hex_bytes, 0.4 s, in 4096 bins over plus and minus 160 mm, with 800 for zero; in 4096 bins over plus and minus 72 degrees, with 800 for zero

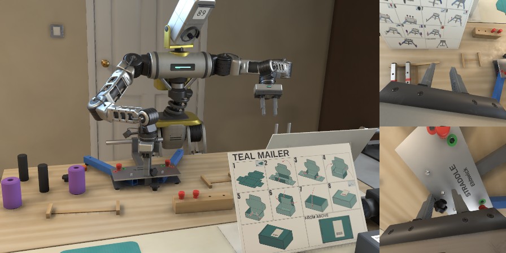R -138 608 1455, 0 100 0, 6 0 100, 43. L 345 417 1649, 3 81 -59, -100 1 -5, 36. Base. Camera 670, 1 28 96, 100 -4 0

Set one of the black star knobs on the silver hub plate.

8028017F780C8003F49B9800800800800800800ABA800800800
